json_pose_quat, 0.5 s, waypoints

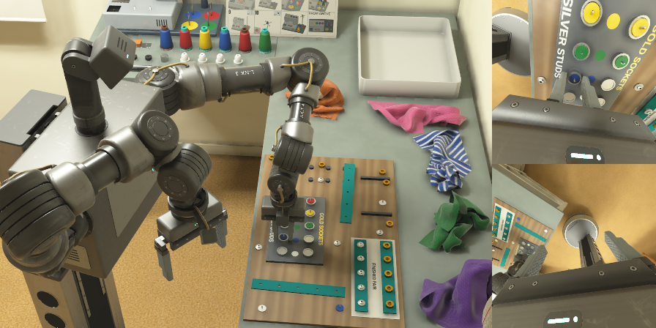R 372 -212 456, 0 0 -100, -50 -86 0, 110. L 390 264 38, 0 0 -100, 97 24 0, 28. Base. Camera 790 -994 1452, -28 70 -66, 94 35 -3
{"right": {"position": [0.372, -0.212, 0.456], "rotation": [0.000, -0.965, 0.261, -0.001], "gripper": 0.110}, "left": {"position": [0.390, 0.264, 0.038], "rotation": [0.000, 0.615, 0.788, 0.000], "gripper": 0.028}, "base": [0.000, 0.000, 0.000]}

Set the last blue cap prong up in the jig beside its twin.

{"right": {"rotation": [0.000, -0.966, 0.257, -0.002]}, "left": {"position": [0.419, 0.240, 0.068], "rotation": [0.001, 0.674, 0.738, -0.001], "gripper": 0.032}, "base": [0.000, 0.000, -0.001]}
